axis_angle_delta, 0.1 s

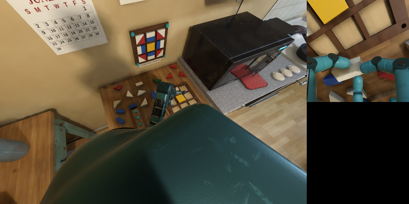R 256 -370 73, 0 1 -100, -14 99 1, 25, tips 0 -25 137, 12 7 132, -21 12 137. Base. Head -46 62. Camera 74 -46 742, 32 -33 -89, -72 -69 0

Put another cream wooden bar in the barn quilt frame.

position: -3.2 -1.9 -1.4; rotation: -0.41 0.28 -0.87 0.8; gripper: 1.0; thumb: 0.0 0.8 -0.5; index: 0.1 0.0 0.1; middle: 1.1 -0.6 -0.7
base: 0.0 0.0 0.0
